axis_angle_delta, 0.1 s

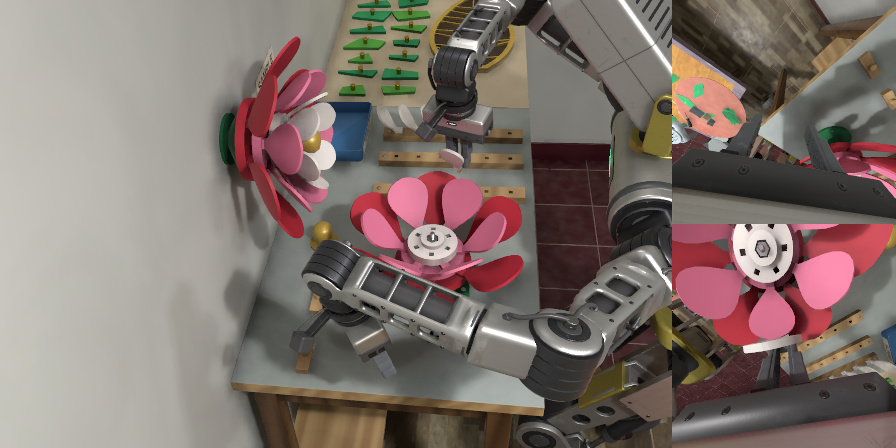R 366 -20 242, -4 -12 -99, 97 -24 -1, 12. L 415 408 213, -19 -14 -97, 61 -79 0, 60. Base. Camera 209 1012 1086, 27 -67 -69, -95 -28 -10

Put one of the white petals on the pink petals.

right position: 1.1 6.4 1.7; rotation: 0.08 -0.05 1.00 9.2; gripper: 0.9
left position: 0.0 0.0 0.0; rotation: 0.81 -0.18 0.56 0.1
base: 0.0 0.0 0.0
